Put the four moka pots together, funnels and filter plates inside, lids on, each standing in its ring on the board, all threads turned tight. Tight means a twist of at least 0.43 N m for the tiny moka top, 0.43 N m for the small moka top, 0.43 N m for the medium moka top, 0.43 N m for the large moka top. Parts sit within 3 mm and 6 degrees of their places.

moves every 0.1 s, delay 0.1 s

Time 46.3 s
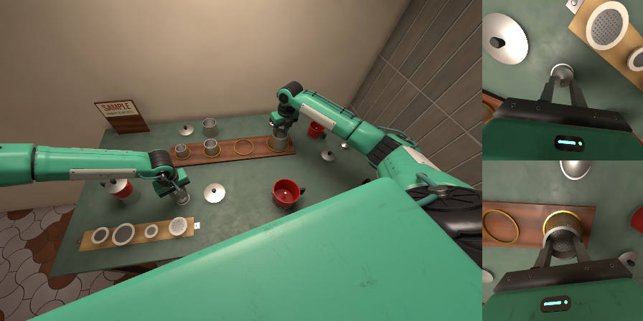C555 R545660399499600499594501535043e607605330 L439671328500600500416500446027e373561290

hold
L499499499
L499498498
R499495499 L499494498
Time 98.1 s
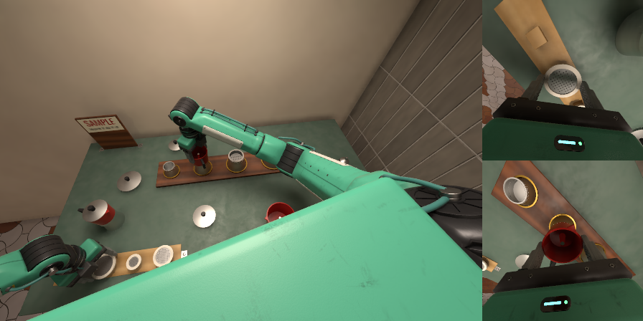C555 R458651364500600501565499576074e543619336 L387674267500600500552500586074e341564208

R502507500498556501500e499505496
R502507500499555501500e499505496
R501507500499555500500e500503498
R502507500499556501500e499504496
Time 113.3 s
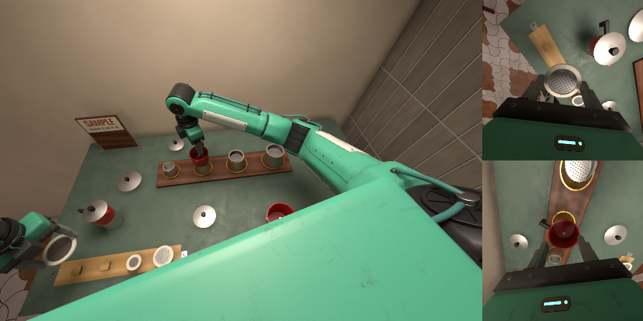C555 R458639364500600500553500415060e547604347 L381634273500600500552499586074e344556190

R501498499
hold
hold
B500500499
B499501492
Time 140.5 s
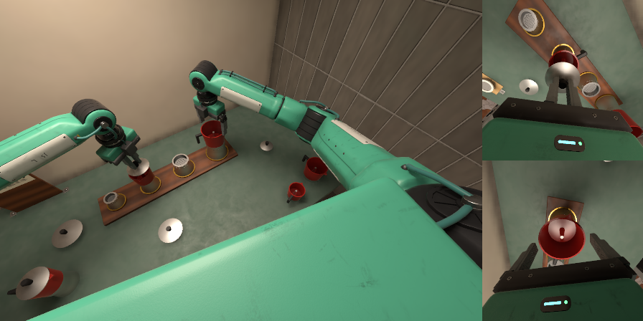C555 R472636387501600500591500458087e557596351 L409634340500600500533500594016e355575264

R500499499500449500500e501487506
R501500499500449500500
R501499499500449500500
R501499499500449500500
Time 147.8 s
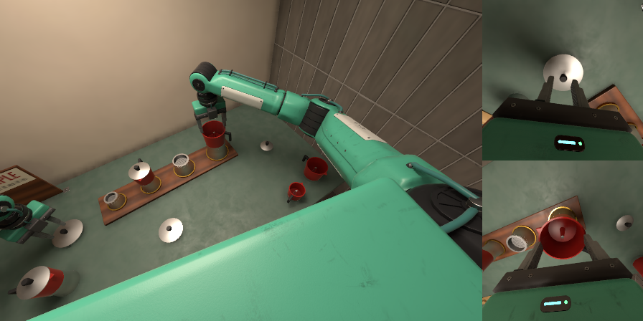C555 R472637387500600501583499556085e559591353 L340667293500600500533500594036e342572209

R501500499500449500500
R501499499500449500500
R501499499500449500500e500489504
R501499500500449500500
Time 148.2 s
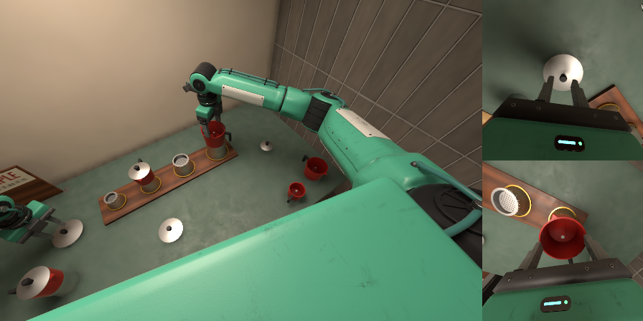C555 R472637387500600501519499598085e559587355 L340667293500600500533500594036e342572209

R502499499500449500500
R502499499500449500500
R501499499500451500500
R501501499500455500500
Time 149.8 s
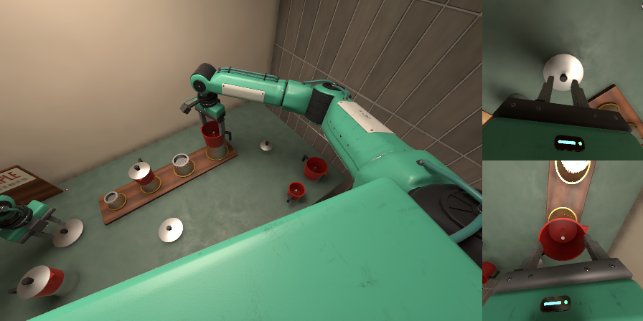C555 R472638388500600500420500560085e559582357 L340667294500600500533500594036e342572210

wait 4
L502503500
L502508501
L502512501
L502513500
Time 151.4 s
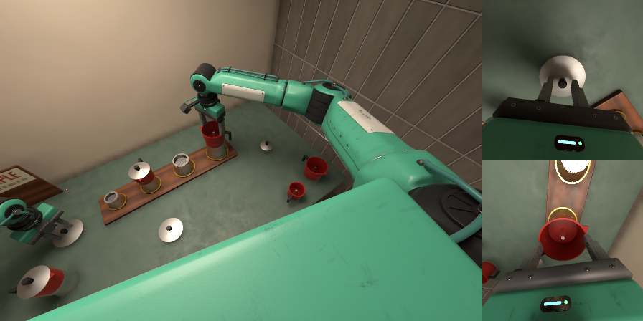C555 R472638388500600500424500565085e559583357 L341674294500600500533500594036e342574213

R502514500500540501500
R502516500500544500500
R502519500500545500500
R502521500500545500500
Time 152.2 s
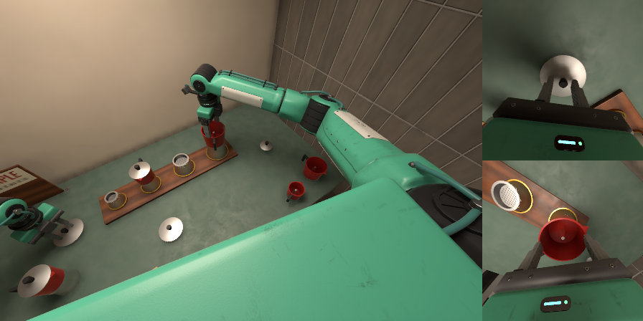C554 R471638389500600500544500590085e557591355 L341675295500600500533500594036e342575214

R503523500500545499500
R503523499500545499500
R503523499500545499500
R503522499499545499500
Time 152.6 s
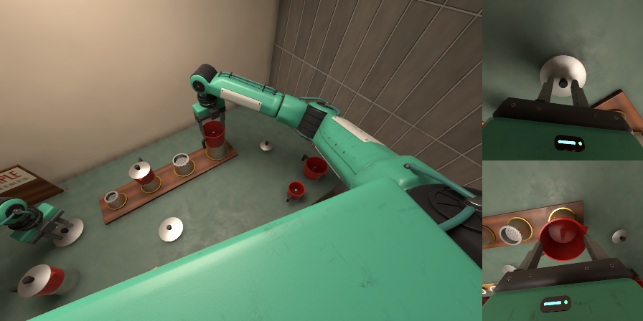C554 R472638389500600501590500543085e556596353 L341675295500600500533500594036e342575214

R503523499499546500500
R503523499499546500500
R503522499499538500500
R503522499499526500500
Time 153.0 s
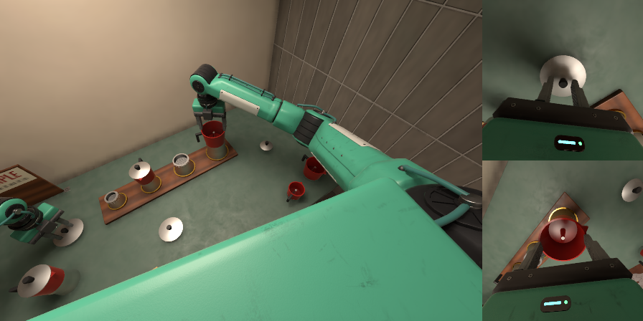C554 R472638389500600501598500480085e554601351 L341674295500600500533500594036e342575214

R503523499499518500500
R502523499499516500500
R502523499499516500500
R503523499499516500500 L500500501
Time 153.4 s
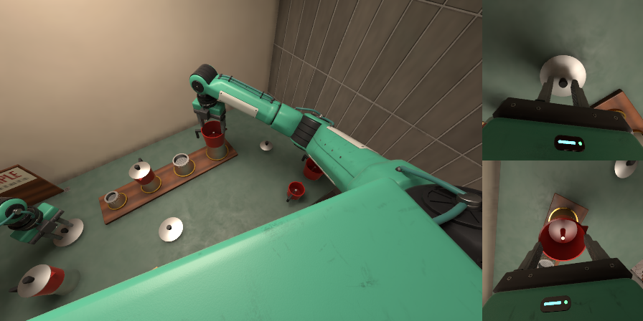C554 R472638389501600501590500457085e553602350 L341674295500600500533500594036e342575214

R503523499499516500500
R503523499499516500500
R503523499499516500500
R502523499499516500500
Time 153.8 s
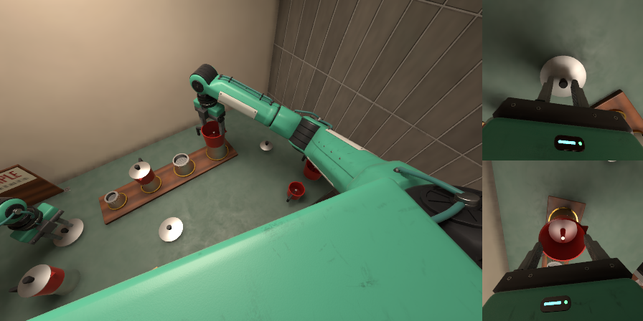C554 R472638389501600501578500437085e552604349 L340675295500600500533500594036e342575214

R502523499499516500500
R502523499499516500500
R502523499499516500500
R503523499499517500500
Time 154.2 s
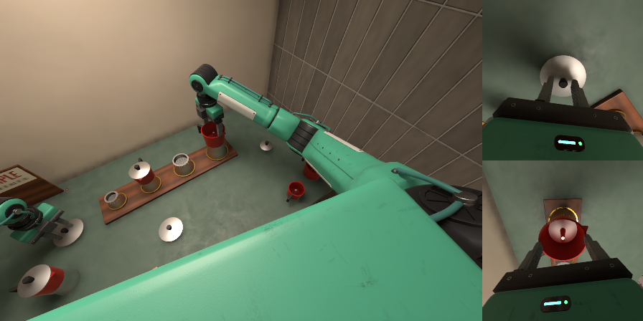C554 R472638389501600500563500423085e550606348 L340674295500600500533500594036e342575214

R503523499499516500500
R502523499499512500500
R502524499499509500500
R501501502500498500500
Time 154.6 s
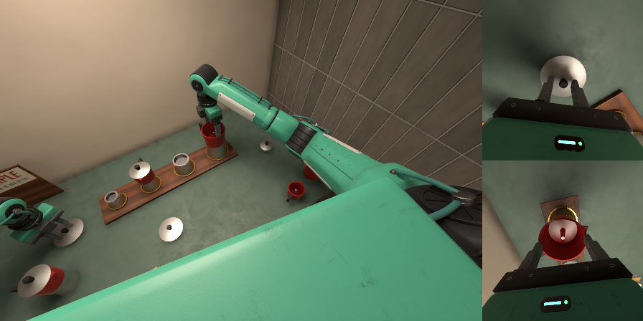C554 R472638389501600500552500414085e550607347 L340674295500600500533500594036e342575214

hold
hold
hold
hold
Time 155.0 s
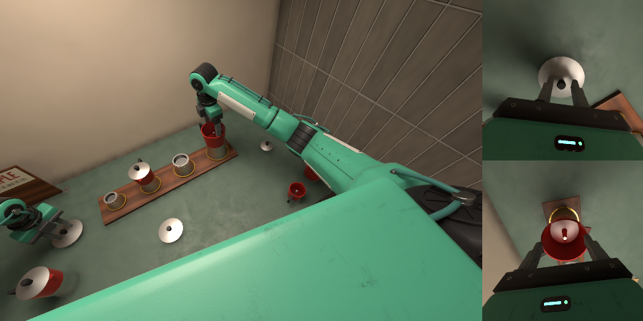C555 R472638388501600500555500417085e551607345 L341674293500600500533500594036e343574212

hold
hold
R502503498500504500500e500498501 L501500500500500500471
R502504498500509500500e503497502
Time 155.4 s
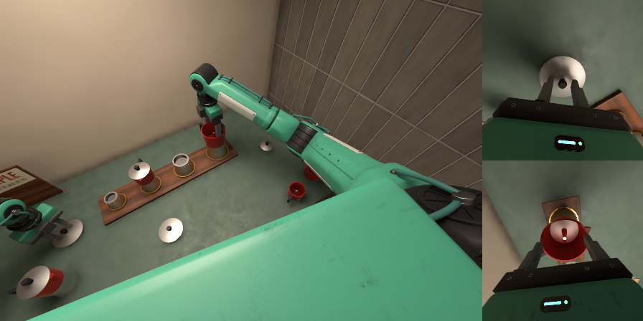C555 R472638388501600500553500415085e551607345 L341675293500600500533500594028e343574212

R502505499500515501500e502498502
R502505499500521501500e500503498
R502506499501526500500e498507495
R503505499501526500500 L501499499
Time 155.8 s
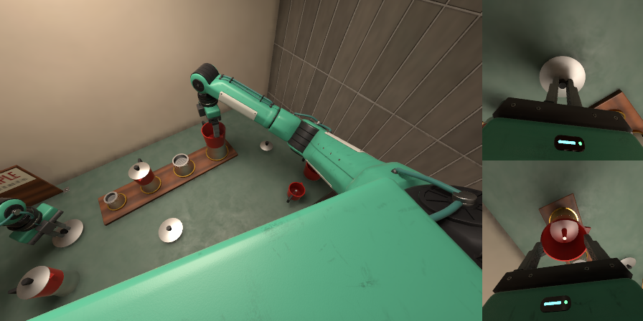C555 R472638388501600500527500404085e551607346 L341675294500600500533500594016e342574212

R503503500500516501500 L501495499
R501500499501506501500 L501489500
R501498499 L504479502
R501495499 L508471504
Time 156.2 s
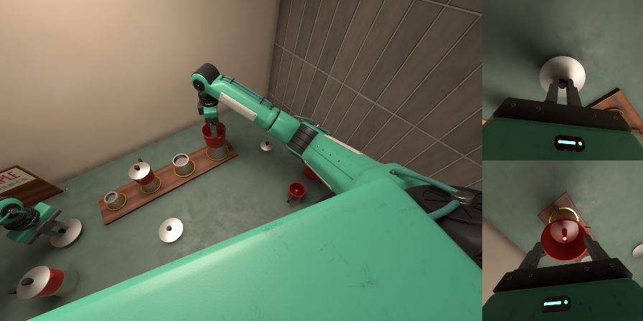C555 R473638388500600501513501401085e551608345 L341670294500600500533500594016e342572210

R502489499 L516467509
R503485500 L525466515
R509486505 L534465522
R517488512 L541466526
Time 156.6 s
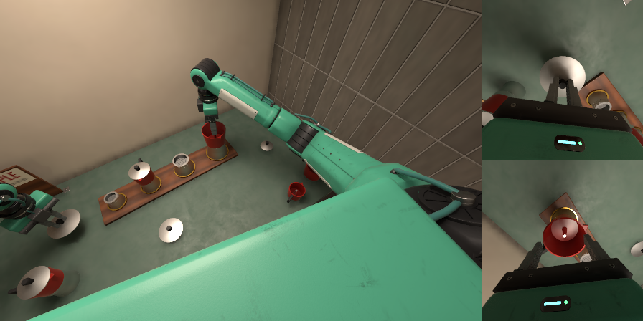C555 R474633389500600501513501401085e552606346 L351655301500600500533500594016e342570213

R528492521 L543466528
R537496528 L543466528e501499532
R542501532499500500500 L544466528
R543504533e523489505 L544466528
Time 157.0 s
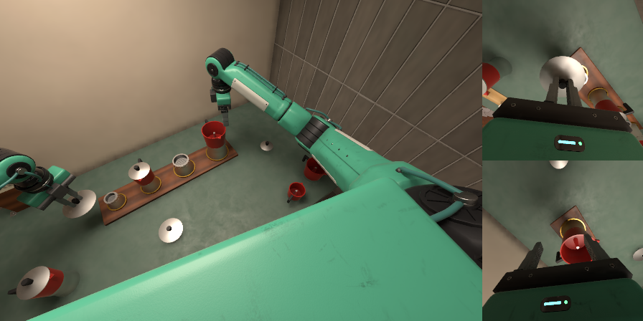C555 R489631401500600500513500401085e560603348 L370640313500600500533500594016e342570225

R542511533 L544470528
R541518532 L545474528
R539524530 L547480530
R537527529 L549487531
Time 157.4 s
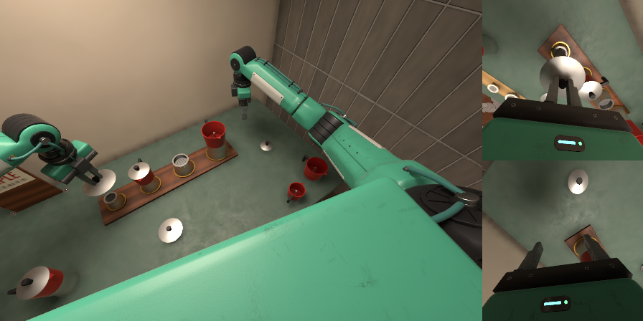C555 R507639415500600500513500401085e569600348 L389629326500600500533500594016e346571244

R533525525500500501500 L550492532e521504552
R528521521 L551495533e525502553
R520514514 L551496533
R511508507 L551497533
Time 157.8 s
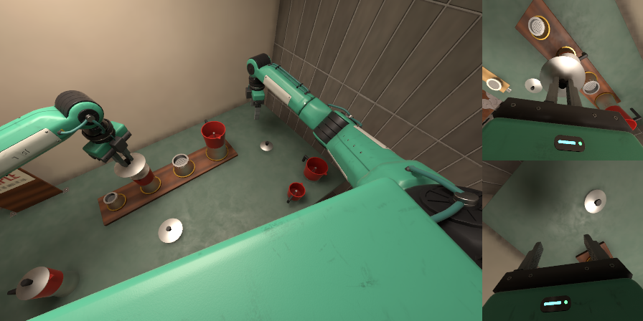C555 R519649424499600499513499401085e571600347 L411627341500600500533501594016e356572266

R505502502 L550496532
L550496532
R500499499 L550497532
L550497533
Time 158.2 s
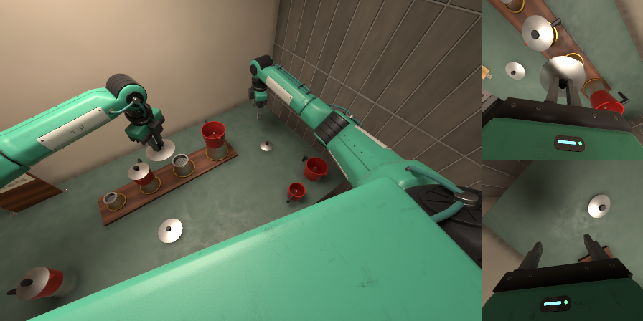C555 R520650426499600500513500401085e571600347 L434626356499600500533501594016e373573286

L550497533
L550498532
L548498531
L546498530
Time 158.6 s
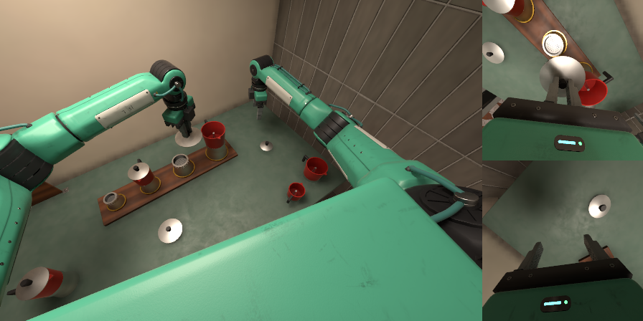C555 R520650425499600500513500401085e571600347 L456625371499600499533501594016e394572302

L542499527
L536499523
R499498498 L526499517501500499500
L516499511
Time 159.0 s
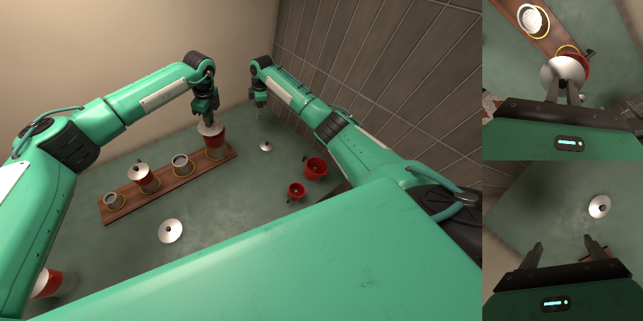C555 R520650425499600500513500401085e570600347 L472625382500600500533500594016e413571309

L507499505
hold
hold
hold
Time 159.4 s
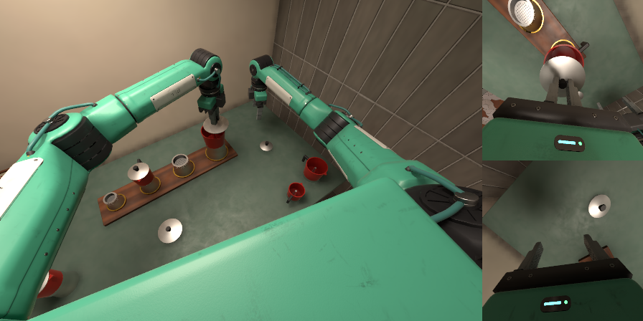C555 R520649425499600500513500401085e571600347 L474625384500600500533500594016e416570310

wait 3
R499498498 L499499498
R498498498 L498499497
R498498498
hold
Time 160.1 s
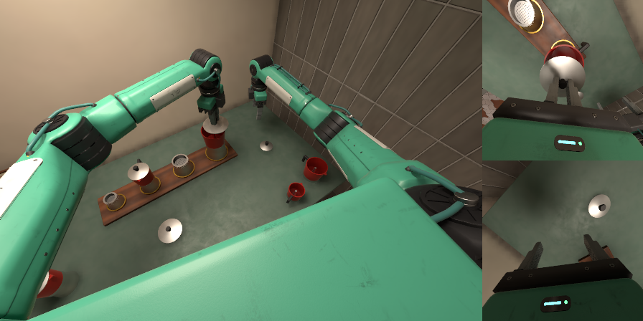C555 R519649425499600500513500401085e570600347 L474625384500600500533500594016e415571310

hold
hold
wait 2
L496503499
L492508501
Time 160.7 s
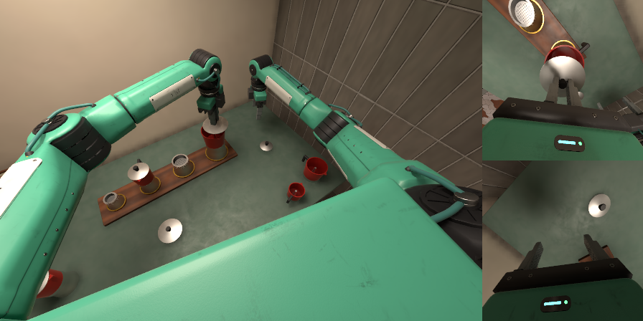C555 R519649425499600500513500401085e570600347 L474625384500600500533500594016e415571310

L491512502
L492514502
L494512500
L497509499500500500500
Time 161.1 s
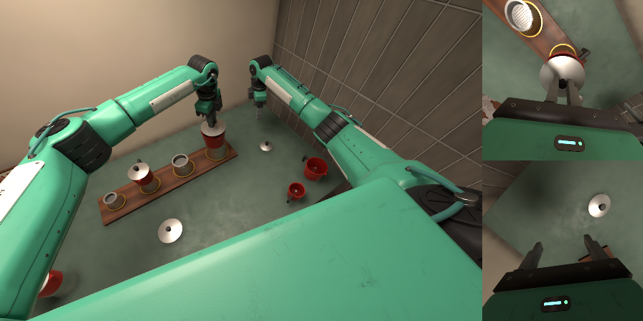C555 R519649425499600500513500401085e570600347 L470631385500600500533500594016e415574309

L500506499
L500504498
hold
hold
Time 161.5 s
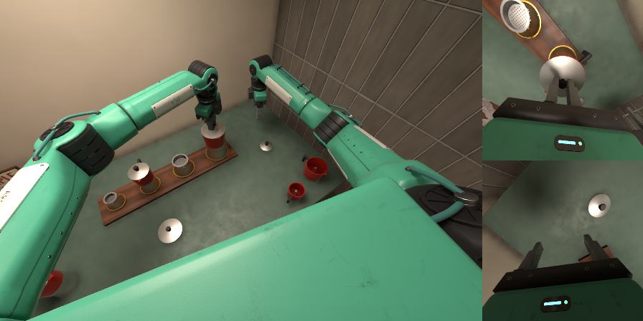C555 R519649425499600500513500401085e570600347 L470634385500600500533500594016e415575309

L499499498
hold
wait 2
R500493498 L500499499500500500511
R500486498
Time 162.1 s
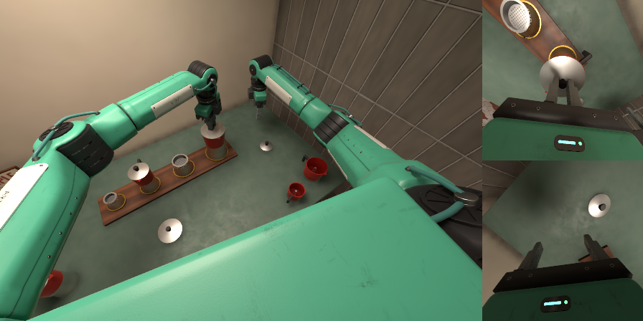C555 R519648425499600500513500401085e571600347 L470634385500600500533500594027e415575309

R500475498
R499467498
R499465498
R500467498 L499498498
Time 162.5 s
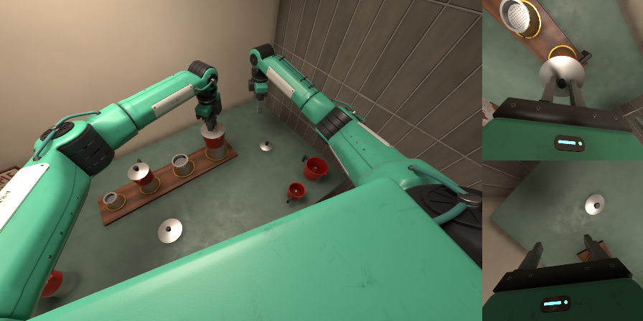C555 R519636425499600500513500401085e571596349 L470634385500600500533500594027e415575309

R500475499 L499497498
R500484499 L499494498
R500492498 L499488498
R500497498 L499482498
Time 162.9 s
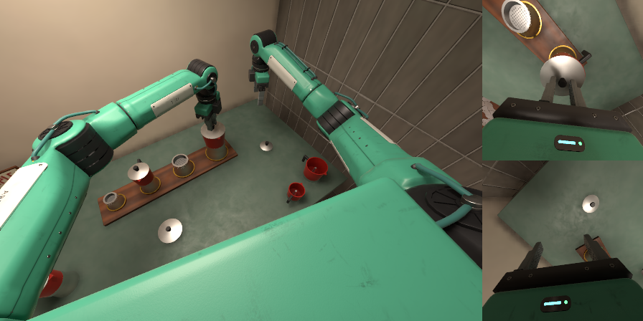C555 R519629425499600500513500401085e571593350 L470632385500600500533500594027e415573309

L500479498
L500479498
L499484498
L499488498
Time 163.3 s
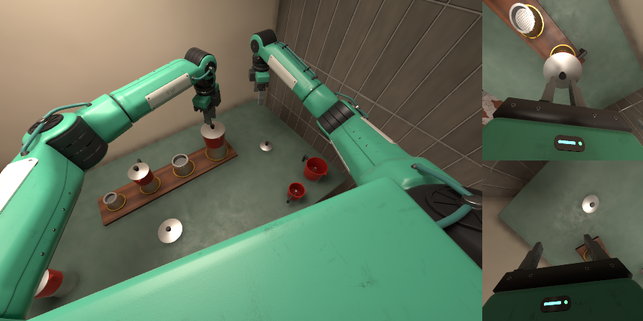C555 R519629425499600500513500401085e571593350 L470624385500600500533500594027e414569310

hold
hold
hold
B497499505
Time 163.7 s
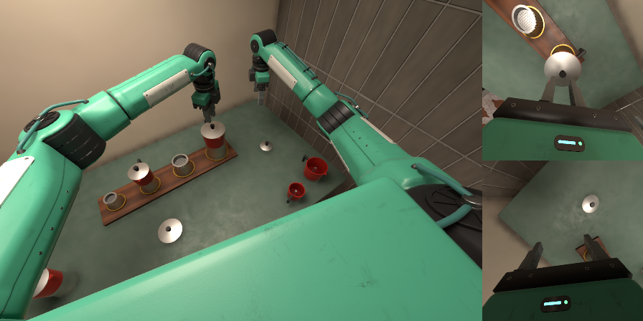C555 R519629425499600500513500401085e571593350 L470622385500600500533500594027e414569310

B488495519
B477490536
L500496495 B468487550
B465486555
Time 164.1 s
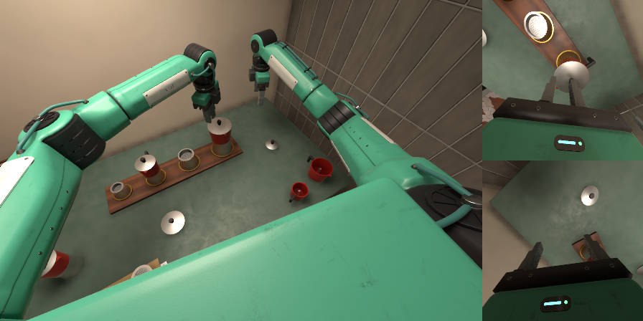C555 R520629424499600499513500401085e572593349 L470622384500600500533500594027e414568309

L500498497500500500500 B467487551
B475490539
B486494522
hold
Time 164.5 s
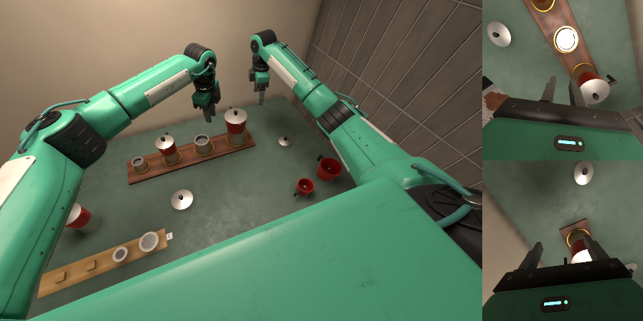C555 R519628426499600500513500401085e571593352 L470622386500600500533500594027e414569312

hold
hold
hold
L500496495
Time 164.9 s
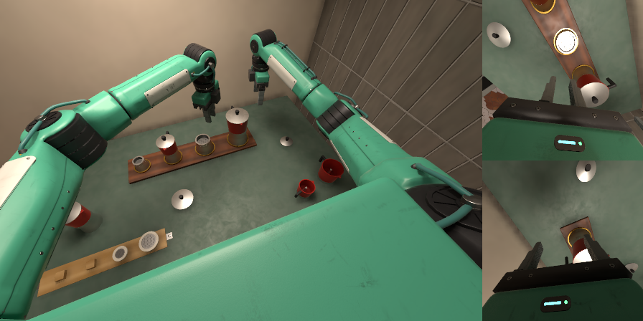C555 R519629425499600500513500401085e572593350 L470622385500600500533500594027e415568310

hold
hold
hold
hold
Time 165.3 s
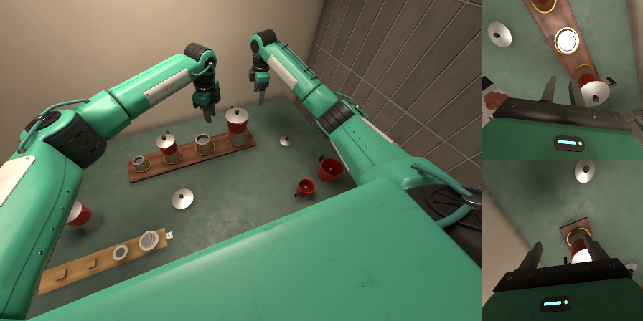C555 R519629425499600500513500401085e571593350 L470622385500600500533500594027e414568310

R500498497500499500500 L499499497
R505500492500495500500 L496501491
R512503487500490500500 L492505484
R522506479501482500500 L485511473
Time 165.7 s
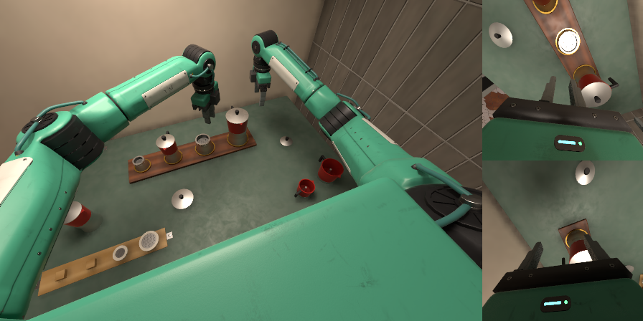C555 R522630423499600499521500402085e575595349 L469624382500600500533500594027e410570309

R531509471501474500500 L480515462
R538512464500468500500 L476519454
R542513460500465500519 L474521449500500500540
R543514459500463500500e556498472 L473522448500500500540
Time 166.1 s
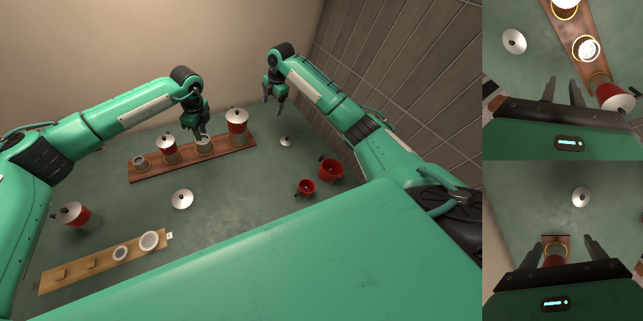C555 R538635408499600500562501422093e598599339 L459632363500600501533500594033e391577299

R543514459500463500500 L473522448499500500540
R543515459500463500500 L473523448499500500528
R543515460499463500500 L473523449
R543514460499463500500 L472523448
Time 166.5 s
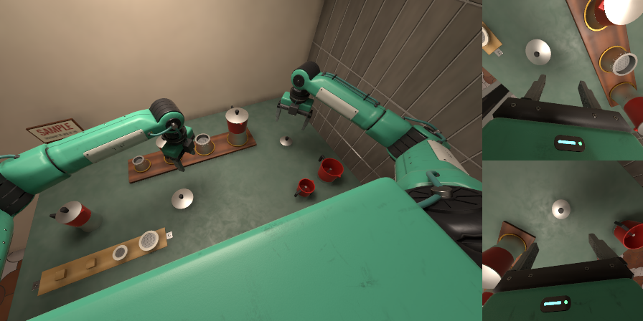C555 R557641391499600500595501468104e622593324 L447642341500600501533499594067e374583284

R543514459500463500500 L472523448
R543514459500464500500 L473523449
R543513460500464499500 L474523449
R542513461500465499500 L473523448
